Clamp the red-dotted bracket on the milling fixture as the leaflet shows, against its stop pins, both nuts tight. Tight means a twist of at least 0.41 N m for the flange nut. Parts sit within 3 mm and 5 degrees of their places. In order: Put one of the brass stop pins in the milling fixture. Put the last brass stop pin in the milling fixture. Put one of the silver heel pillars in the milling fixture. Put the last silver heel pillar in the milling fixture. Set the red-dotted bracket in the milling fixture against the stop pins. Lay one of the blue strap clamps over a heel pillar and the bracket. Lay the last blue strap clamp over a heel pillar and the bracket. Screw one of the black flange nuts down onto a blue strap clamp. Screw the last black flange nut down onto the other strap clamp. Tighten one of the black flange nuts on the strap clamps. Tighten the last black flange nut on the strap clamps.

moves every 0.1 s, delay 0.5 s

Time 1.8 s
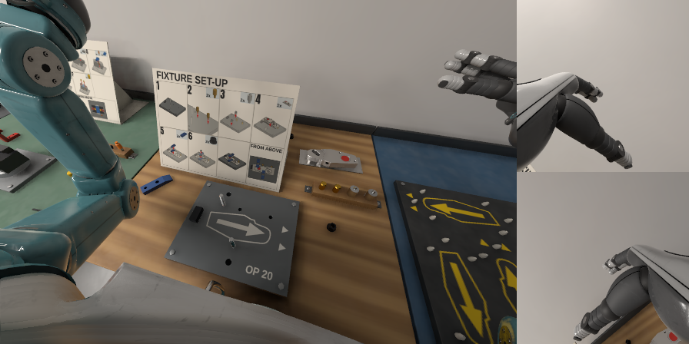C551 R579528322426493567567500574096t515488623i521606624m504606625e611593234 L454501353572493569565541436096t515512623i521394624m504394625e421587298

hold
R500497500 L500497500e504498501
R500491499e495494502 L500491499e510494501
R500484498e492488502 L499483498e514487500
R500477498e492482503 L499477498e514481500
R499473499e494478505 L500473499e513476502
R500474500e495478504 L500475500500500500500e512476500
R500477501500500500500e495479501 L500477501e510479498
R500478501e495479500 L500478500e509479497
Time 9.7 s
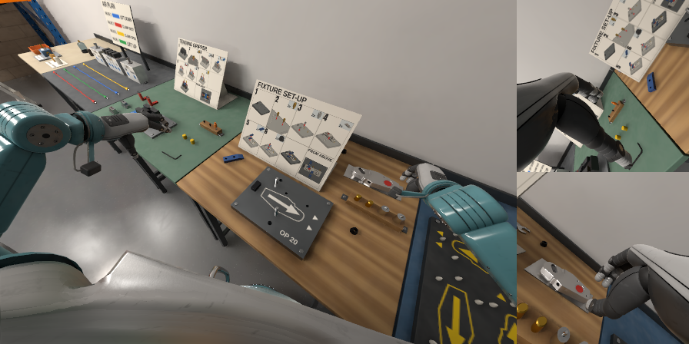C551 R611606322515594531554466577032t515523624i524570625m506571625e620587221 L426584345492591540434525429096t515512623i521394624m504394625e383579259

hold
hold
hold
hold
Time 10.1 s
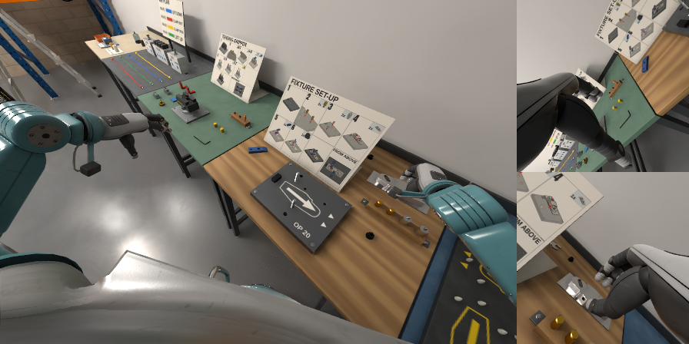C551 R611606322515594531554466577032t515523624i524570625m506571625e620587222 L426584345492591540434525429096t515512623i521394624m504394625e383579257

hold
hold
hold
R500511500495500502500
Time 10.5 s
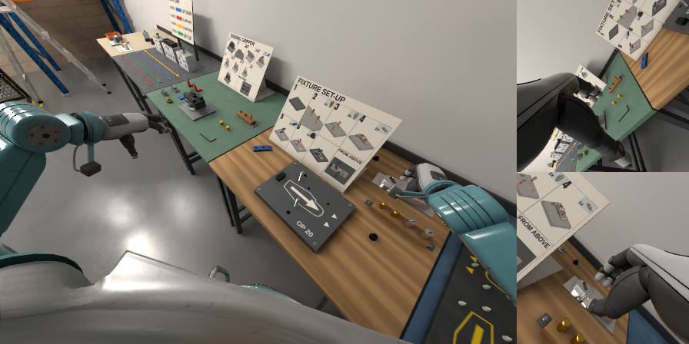C551 R611606322515594531554466577032t515523624i524570625m506571625e621587222 L426584345492591540434525429096t515512623i521394624m504394625e383579254

R501522499490500505500
R502530500486500507500
R502536499484500507500
R501538499485500507500
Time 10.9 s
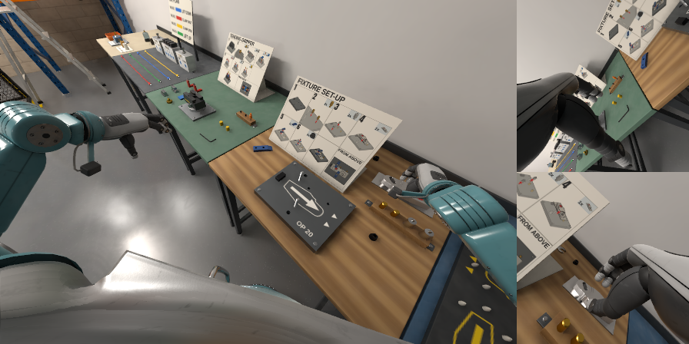C551 R611606322515594531554466577032t515523624i524570625m506571625e621587222 L426584345492591540434525429096t515512623i521394624m504394625e382579254

R501537499487500506500
R500531500492500504500
R500524500
R500514499
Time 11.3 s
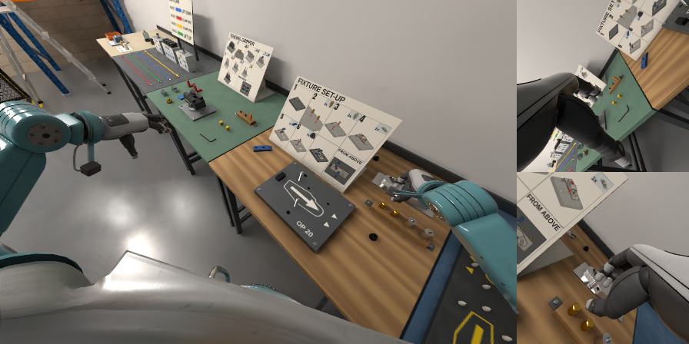C551 R611616321507598516556483581032t515523624i524570625m506571625e620588225 L426584345492591540434525429096t515512623i521394624m504394625e382579254

hold
hold
hold
hold
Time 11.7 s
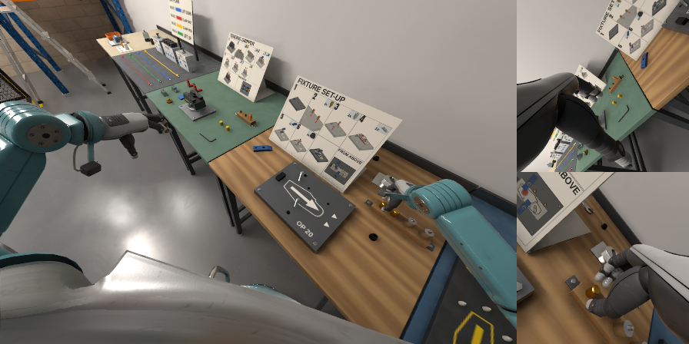C551 R611631320500600500556500583032t515523624i524570625m506571625e617590229 L426584345492591540434525429096t515512623i521394624m504394625e382579254

R502500502
R504501503
hold
R501500501500499500500
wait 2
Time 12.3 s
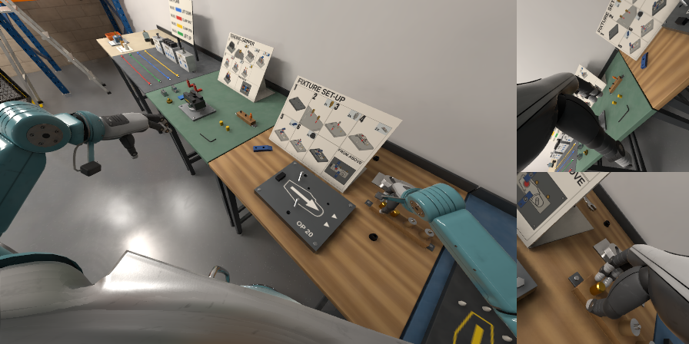C551 R611633320500600500556500583032t515523624i524570625m506571625e616591228 L426584345492591540434525429096t515512623i521394624m504394625e382579254

Rt500504500i500497500m500498500
Rt500509500i500492500m500492500
Rt500513500i500488500m500489500
Rt500508500i500492500
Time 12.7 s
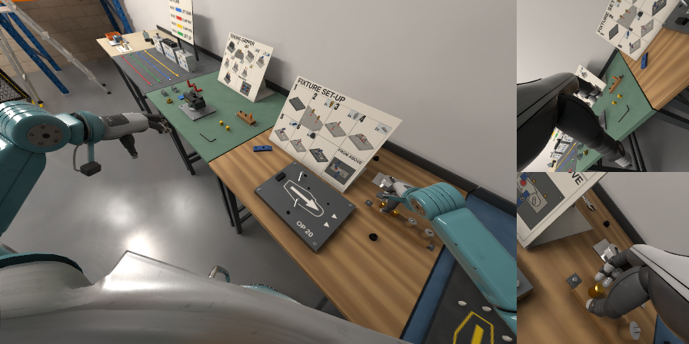C551 R612633321500600500556500583032t515523624i524570625m506571625e616591229 L426584345492591540434525429096t515512623i521394624m504394625e382579254

Rt500505499i500497499m500498499
Rt501509497i499496498m500498498
Rt501514495i499493498m500496498
Ri499493498m500495498
R500498500t501509497
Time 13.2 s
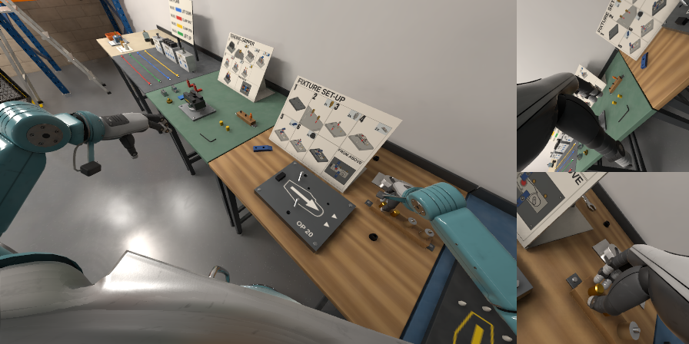C551 R612633321500600500556500583018t515531625i524563626m506564625e616591229 L426584345492591540434525429096t515512623i521394624m504394625e382579254

R499489500t501506498i499494498m500496499
R497480501502500499500
R489481502507498498500t502508498m500497499
R481487504512495496500e500502490
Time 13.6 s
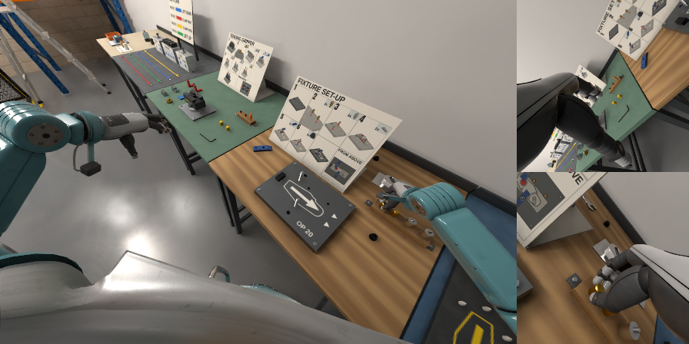C551 R612634321500600500556500583011t515535624i524561625m506561624e616591229 L426584345492591540434525429096t515512623i521394624m504394625e382579254

R476493505515494495500t502510497i499494498m500496498
R474496505516494494500t502512496i498493498
R470497506516493494500m500495498
R466498508515491495500t501508497i499495498m500497499
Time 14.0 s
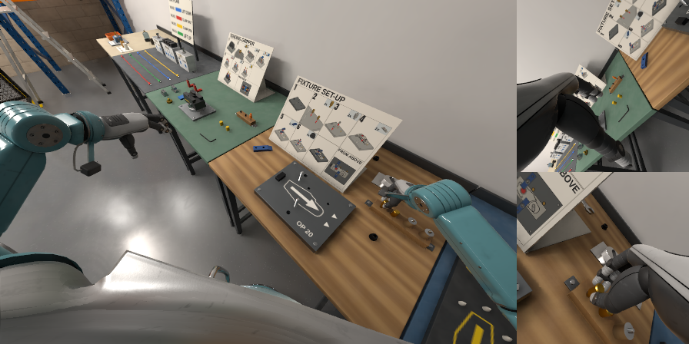C551 R612629321501600501556499583011t515535624i524561625m506560624e617590229 L426584345492591540434525429096t515512623i521394624m504394625e382579254

R459499511512490496500t501507498
R453498514508489497500e483513509
R451498516503488498500t501508498e485509519
R452498516498487500500t501509498
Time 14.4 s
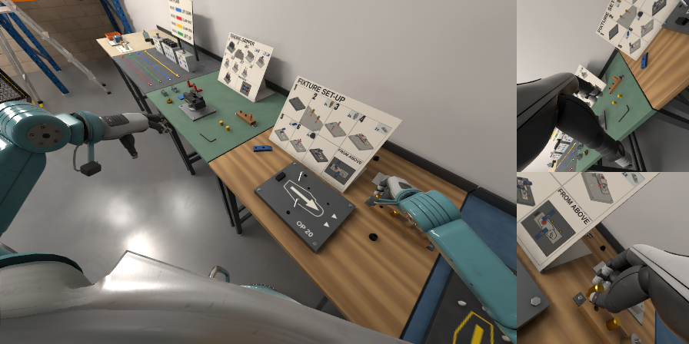C551 R603625324507597522548478585010t515535624i524561625m506560624e615593224 L426584345492591540434525429096t515512623i521394624m504394625e382579254

R455498515491488501500t502511497i499494499
R461498515486490500500t502512496i499493498m499496498
R467498513484492500500t502512496m499495498
R473498511483493500500t502513496i498492498m500494498
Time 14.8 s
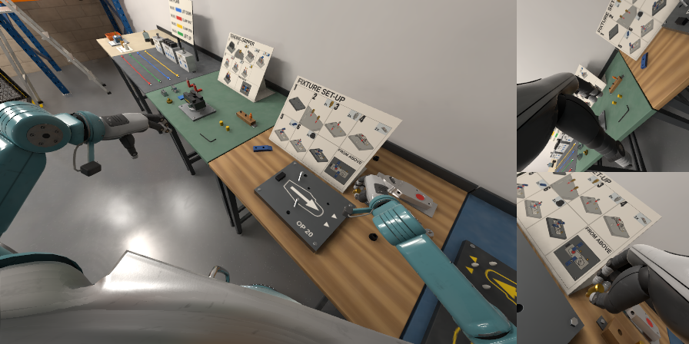C551 R585624329508591540534460585011t515534624i524560625m507560624e608599224 L426584345492591540434525429096t515512623i521394624m504394625e382579254

R477498510484494500500
R479500509485495501500
R484504507489496501500
R489508504493497500500
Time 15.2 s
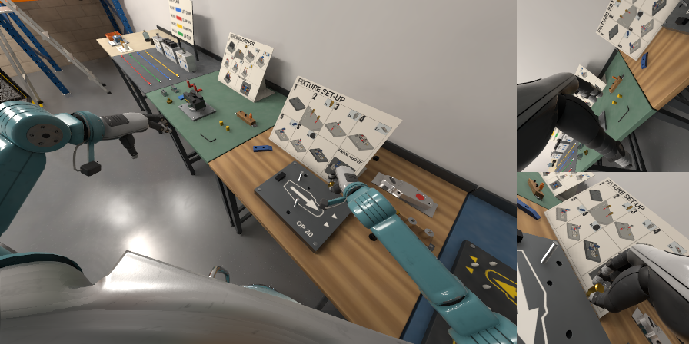C551 R566624335502595530519470593010t515535624i524561625m506560624e601600238 L426584345492591540434525429096t515512623i521394624m504394625e382578254

R495506502496498500500
hold
hold
hold
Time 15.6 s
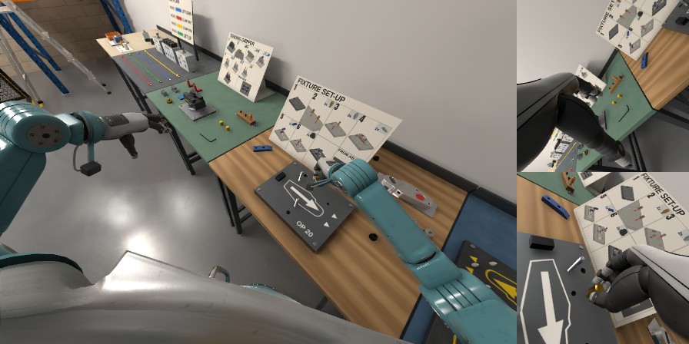C551 R555624339500600507510493599010t516535624i524560626m507559625e594597254 L426584345491591540434525429096t515512623i521394624m504394625e382578254

hold
R500503500
R500505500501501501500
R500506500
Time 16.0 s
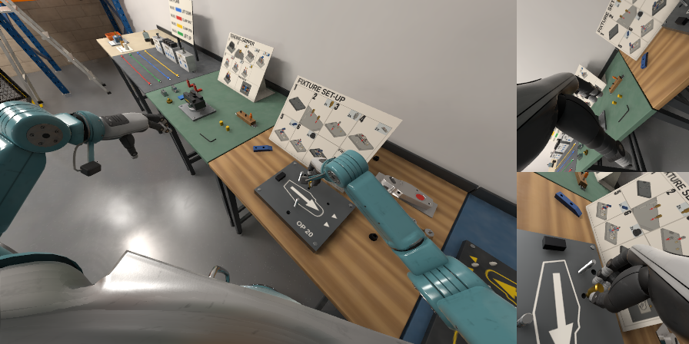C551 R552626339500600499507500600010t516535624i524560626m507559625e591596257 L426584345492591540434525429096t515512623i521394624m504394625e382579254

R501506500
R500505500
R500503500
R500503500t501508498i499494498m499497499
R500503500
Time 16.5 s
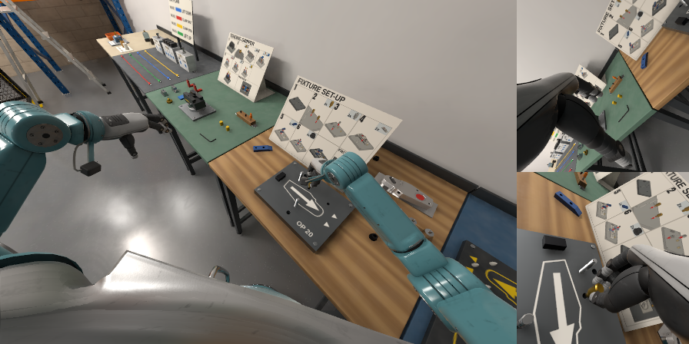C551 R552627340499600501507500600010t516535624i524560626m507559625e591596257 L426584345492591540434525429096t515512623i521394624m504394625e382579254

R500502500
R500503500
Rt501511497i499493498
Rt501512496i498493497m500496498
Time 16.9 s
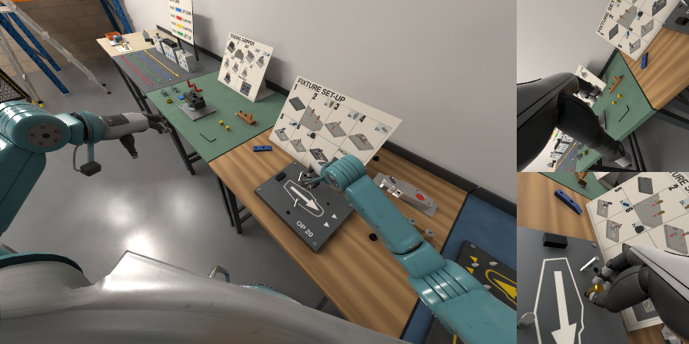C551 R552629340499600501507499600010t516535624i524560626m507559625e591597256 L426584345492591540434525429096t515512623i521394624m504394625e382579254

Rt501513496i498492497
hold
R500501500
R500498500
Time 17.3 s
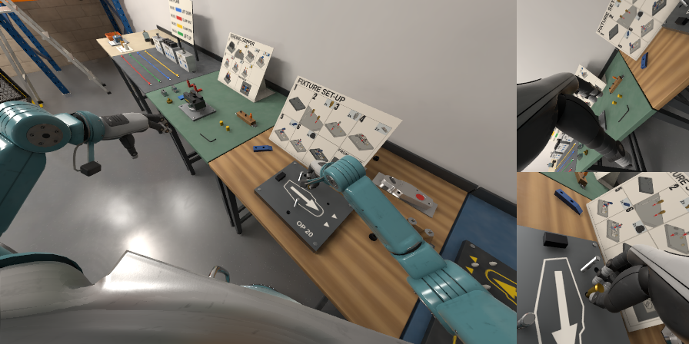C551 R552629340499600501507499600010t516535624i524560626m506559625e591597256 L426584345492591540434525429096t515512623i521394624m504394625e382579254

R501495500
R501495500t501510497i499493498
Rt501508497i499494498m500497499
hold
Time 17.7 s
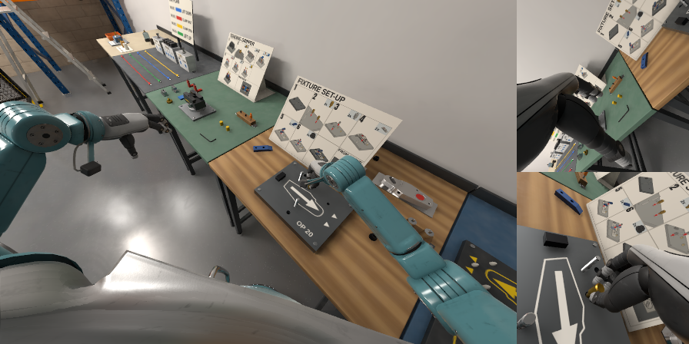C551 R552630340499600501507499600009t515535624i524560625m506559624e591597256 L426584345492591540434525429096t515512623i521394624m504394625e382579254

hold
R499500500
R499501500499499501500
R499502500
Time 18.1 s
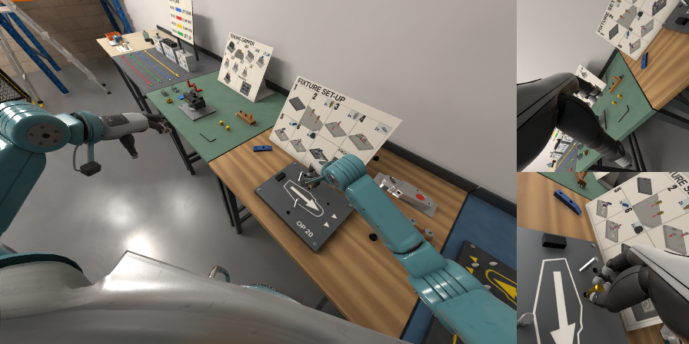C551 R552628340499600500508500600010t515535624i524560625m506559624e591597256 L426584345492591540434525429096t515512623i521394624m504394625e382579254

R500502501
R500503500
R500503500
R501502500
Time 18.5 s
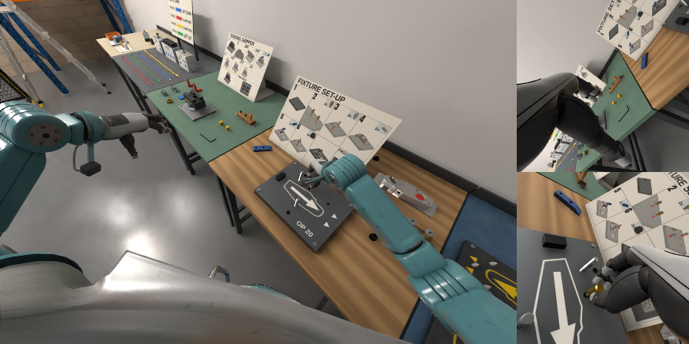C551 R552628339499600500507500600010t515535624i524560625m506559624e591597256 L426584345492591540434525429096t515512623i521394624m504394625e382578254

R501501501
hold
R499501502
R498501501
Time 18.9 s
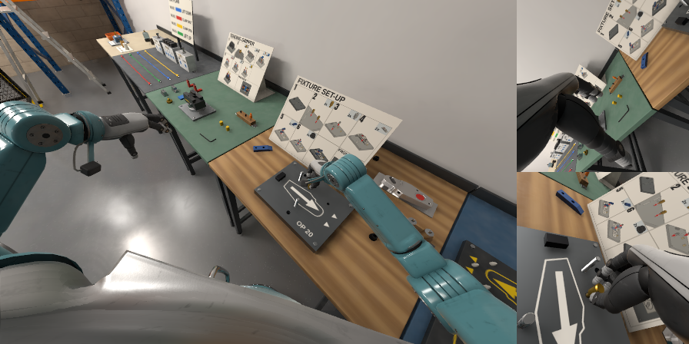C551 R552629340498600500507500600010t515535624i524560625m506559624e591597256 L426584345492591540434525429096t515512623i521394624m504394625e382578254

R498501499e501499501
R498500497e503499500
R500500497
R501501498
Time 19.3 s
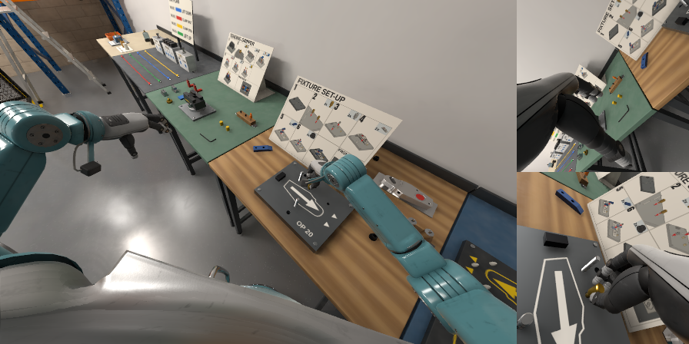C551 R552630340498600500507500600010t515535624i524560625m506559624e591597256 L426584345492591540434525429096t515512623i521394624m504394625e382579254

R502501498
R502501499t502509498i499493498
R502501501t502511497m500496498
R502501502t502512496i498492497
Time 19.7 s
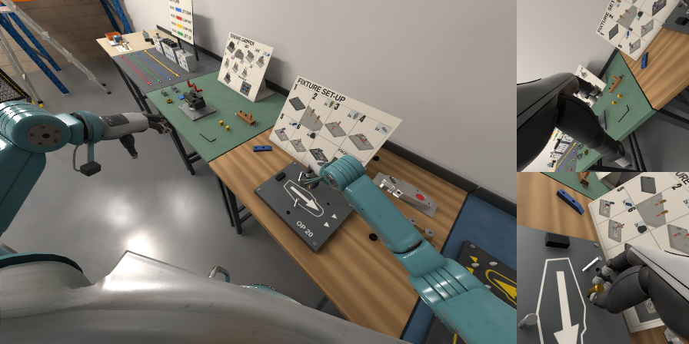C551 R551630340499600500507500600010t515535624i524560625m506559624e591596256 L426584345492591540434525429096t515512623i521394624m504394625e382578254

R501501502t502513496i498491497m500495498
R499500501t502510497i498492498m500496499
R498500500t502508498i498494498m500497499
hold
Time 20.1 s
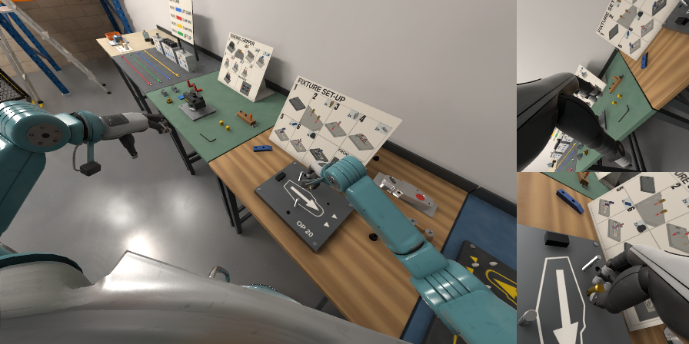C551 R552630339498600500507500600010t515535624i524560625m506559624e592596256 L426584345492591540434525429096t515512623i521394624m504394625e382578254

hold
hold
R500500499
R500502499
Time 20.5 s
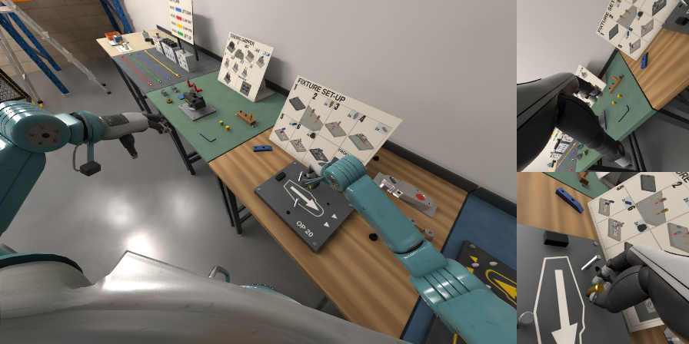C551 R552630340498600500507501600010t515535624i524560625m506559625e592596256 L426584345492591540434525429096t515512623i521394624m504394625e382578254

R500504500
R500505500
R500505500
R500506500
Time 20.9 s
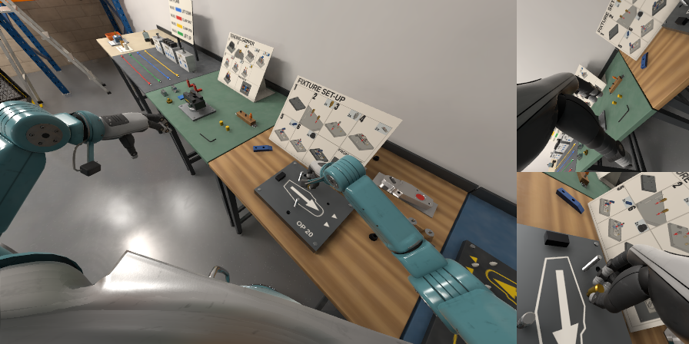C551 R552630340498600500507501600010t516534624i523560625m506559624e592596256 L426584345492591540434525429096t515512623i521394624m504394625e382578254

R500505500
Rt500509497
hold
hold
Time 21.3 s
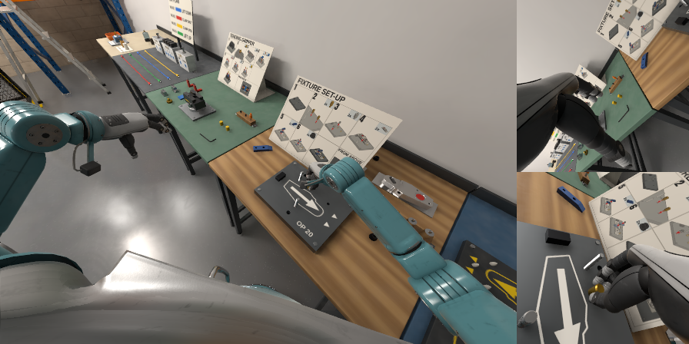C551 R552632340498600500507500600010t516534624i523560625m506559624e591597255 L426584345492591540434525429096t515512623i521394624m504394625e382578254

Rt500504499i500497499m500499500
Rt501500500i500500501m500499500
Rt500499500i500501500m500501500
Rt500498500i500502500m500502500
Rt500498500i500502499m500503500
Rt500497500i500503500m500503500
Rt500492500i500508500m500509500
Rt500492500
hold
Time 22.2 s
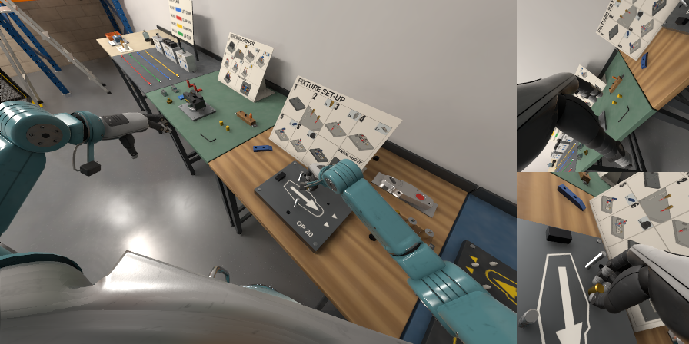C551 R552633340498600500507500600012t516533624i524562626m506559625e591597255 L426584345492591540434525429096t515512623i521394624m504394625e382578254

Rm501503501
hold
Rt500499500
R501494499501501499500
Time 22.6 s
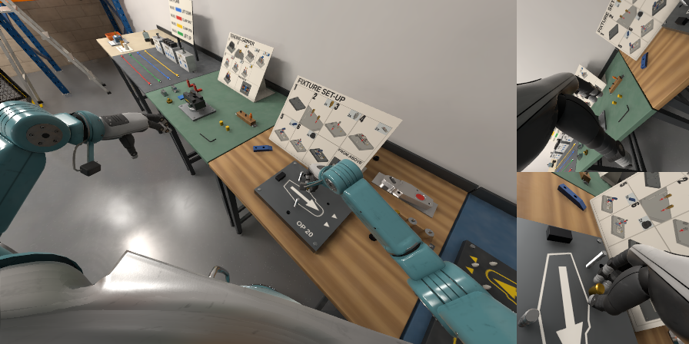C551 R552634340498600500507501600021t515529624i524566626m506564625e591597255 L426584345492591540434525429096t515512623i521394624m504394625e382578254

R504482497503501499500
R512480494507501499500
R522487490513502499500
R528495486517503499500
R529499485518504499500
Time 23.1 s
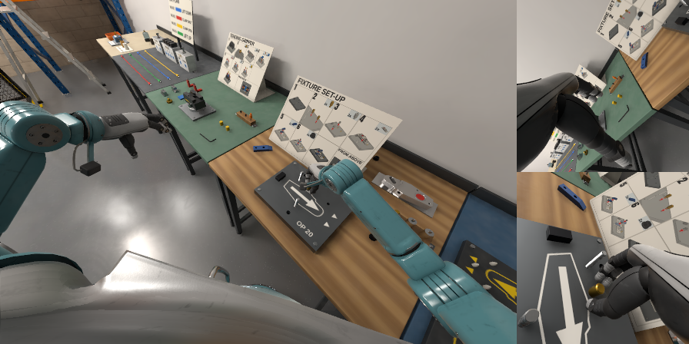C551 R552634340498600500507500600032t515523624i524571625m507571625e591597255 L426584345492591540434525429096t515512623i521394624m504394625e382578254

R533500484517504498500
R540501481516505497500e524497453
R546501479512505497500
R548500479506506497500
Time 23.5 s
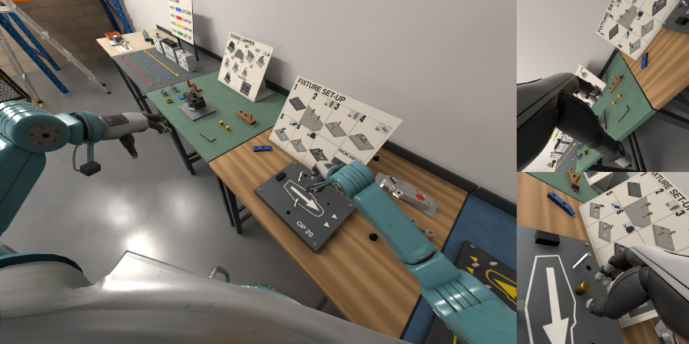C551 R557627338500599511509489599033t515523624i524571625m507571625e596598249 L426584345492591540434525429096t515512623i521394624m504394625e382578254

R549500480501506498500
R549500481497506499500
R548500483492506501500
R545499485487505503500
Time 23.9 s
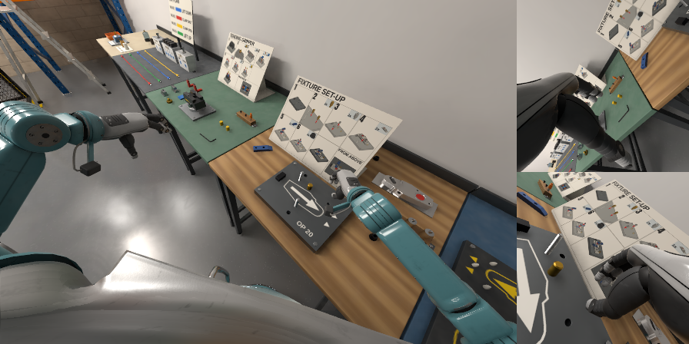C551 R572626331504593535514464592033t515523624i524571625m507571625e606599230 L426584345492591540434525429096t515512623i521394624m504394625e383579254

R540499487484505505500
R535500489483504506500e521470507
R530503491483503506500
R527506492485503505500
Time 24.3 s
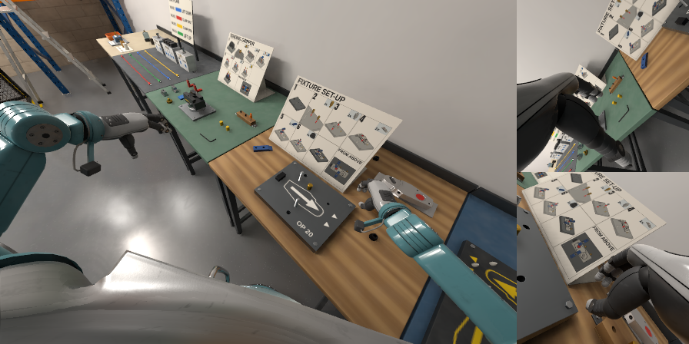C551 R593626323510592538521461590033t515523624i524571625m507571625e617592217 L426584345492591540434525429096t515512623i521394624m504394625e382579254

R519512494489502504500
R510517497494501502500
R502516499
R500509500
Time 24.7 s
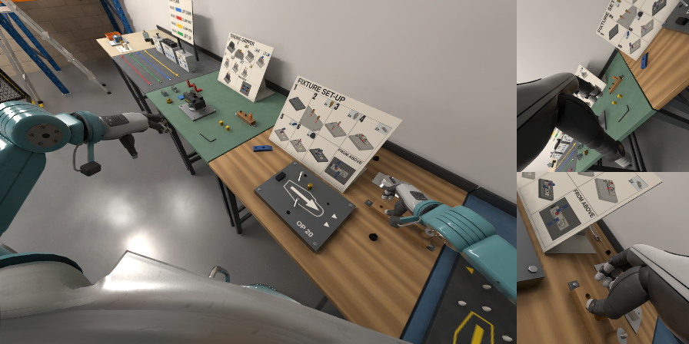C551 R611626316506598517529482594033t515523624i524571625m507571625e627579216 L426584345492591540434525429096t515512623i521394624m504394625e382579254

hold
hold
hold
Rt500505500i500494500m500494500
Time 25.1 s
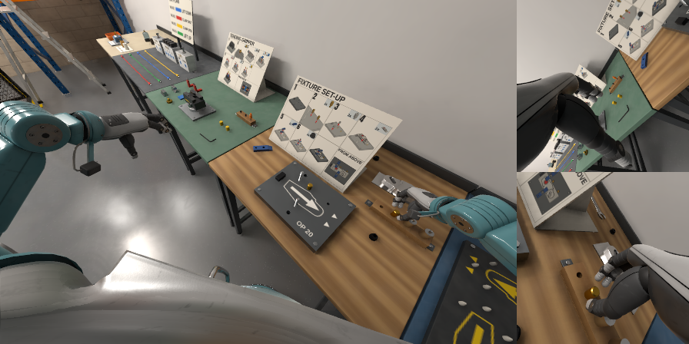C551 R619631313500600500532500595033t515523624i524571625m507571626e629576219 L426584345492591540434525429096t515512623i521394624m504394625e382578254

Rt500511500i500488500m500488500
Rt500512500i500487500m500487500
Rt500509500i500494500m500494500
Rt500501500
Rt500503498i499496498m499497498
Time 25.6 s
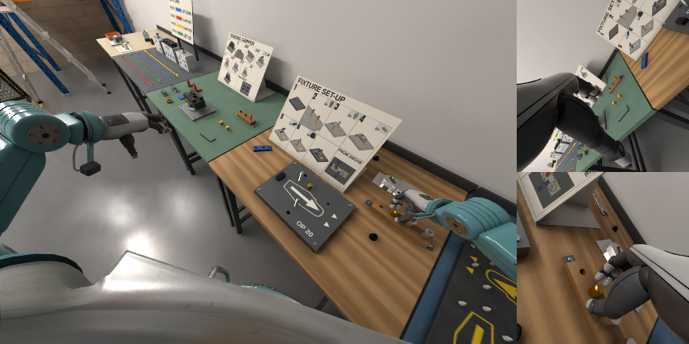C551 R619633313500600500532500595033t515523624i524571625m507571626e628577219 L426584345492591540434525429096t515512623i521394624m504394625e382578254

Rt501509497i499493498m499494497
Rt501514495i499492497m499492496
R500494500
R499483500m500494498
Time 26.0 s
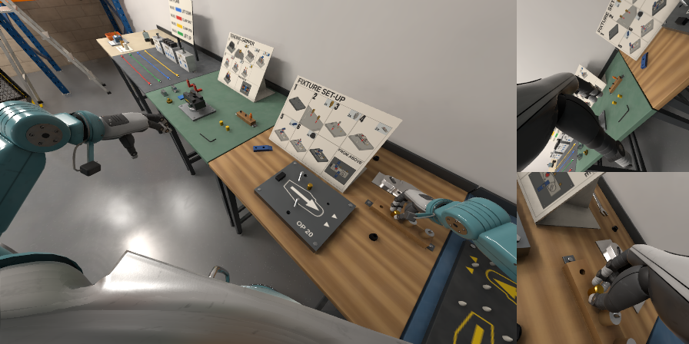C551 R619633313500600500532500595012t515533625i524560626m507560626e628577219 L426584345492591540434525429096t515512623i521394624m504394625e382578254

R494479500504500498500i498493498
R485484501510500496500
R478490502515500494500m500493497
R475494502517500493500
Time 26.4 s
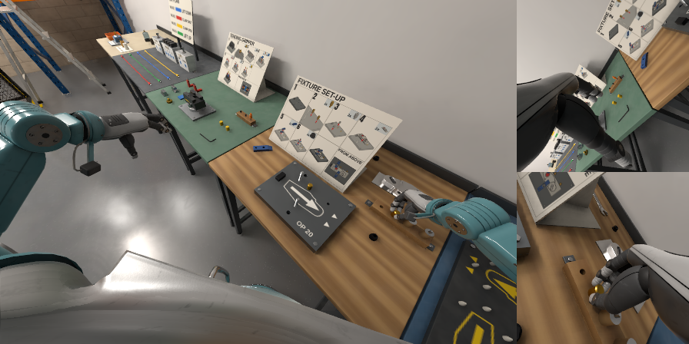C551 R619633313500600500532500595010t515533624i524558625m506558625e628577219 L426584345492591540434525429096t515512623i521394624m504394625e382578254

R471497503517500494500
R464498505517500495500
R457498506514500497500e475531499
R452497508508499501500
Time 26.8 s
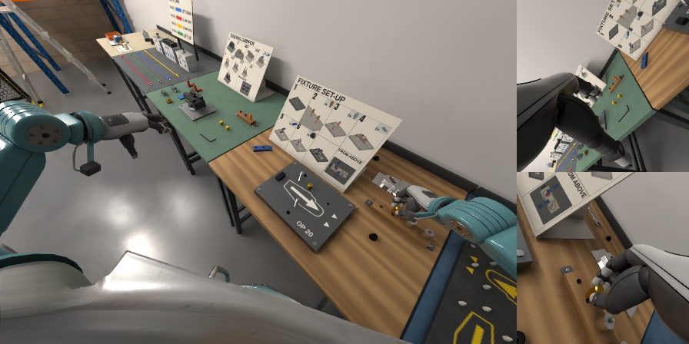C551 R615626314504599510532489594010t515534624i524559626m506558625e629575217 L426584345492591540434525429096t515512623i521394624m504394625e382578254

R451497510501499504500
R452497511493499505500
R458497511487500505500
R467498510484500505500
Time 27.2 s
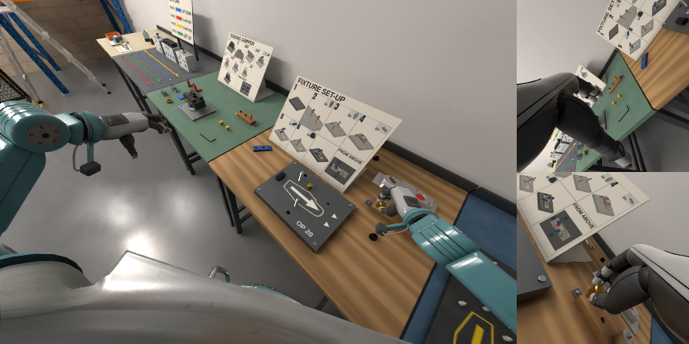C551 R601624316512593534530464588010t515534624i524559626m507558625e622585212 L426584345492591540434525429096t515512623i521394624m504394625e382578254

R474499508483500504500
R478500507483499503500
R482502506486499503500
R487506504490500502500
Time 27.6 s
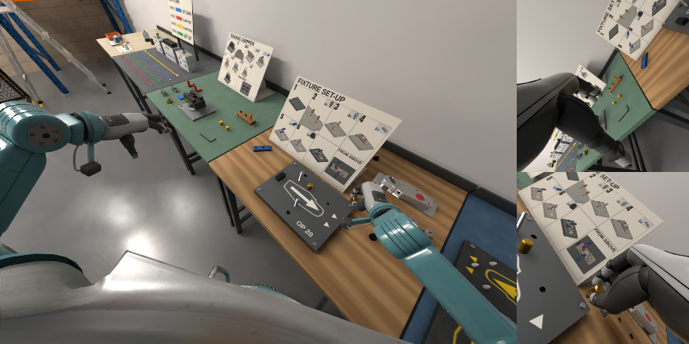C551 R580623320507595532532468589010t515534624i524559626m507558625e611597220 L426584345492591540434525429096t515512623i521394624m504394625e382579254

R492507502494500501500
Re500498505
R500501500
hold
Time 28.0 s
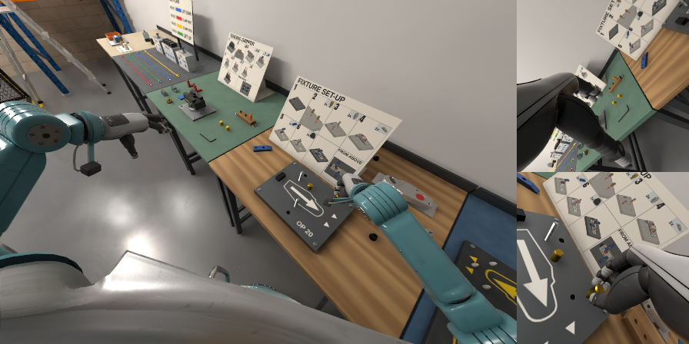C551 R569623323502600508532492594010t515534624i524559626m507558625e602600237 L426584345491591540434525429096t515512623i521394624m504394625e382578254

hold
R500502501499500500500
R500505501498500500500
R500506501498500500500
